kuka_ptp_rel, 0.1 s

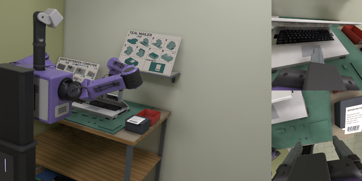R joints 158 67 38 128 -31 -106 83, 380 -270 998, 0 0 -100, 0 -100 0, 94. L joints 106 13 61 131 -131 -101 151, 436 -53 918, 87 -31 -38, -33 -94 0, 0. Torso joints 681. Base. Camera -1002 -1055 1486, 88 40 -26, 44 -89 10

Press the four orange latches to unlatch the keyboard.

R: PTP_REL {A1 -0.05, A2 -0.02, A3 0.00, A4 -0.04, A5 -0.02, A6 0.02, A7 -0.04}
L: PTP_REL {A1 0.07, A2 -0.07, A3 -0.45, A4 -1.43, A5 -1.06, A6 1.96, A7 -0.86}
